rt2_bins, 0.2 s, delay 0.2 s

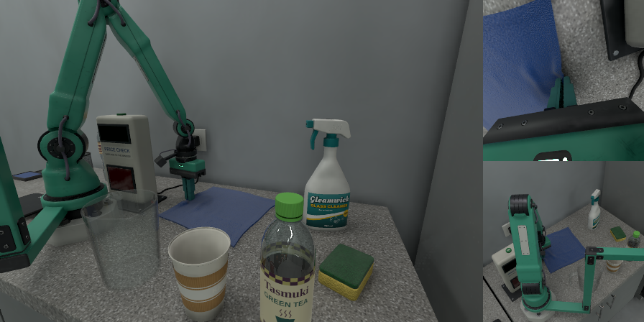R 288 30 891, 0 0 -100, -58 81 0, 4. Camera 189 -661 1184, 36 89 -26, 92 -38 -2

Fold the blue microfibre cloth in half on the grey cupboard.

0 140 111 132 128 128 128 243
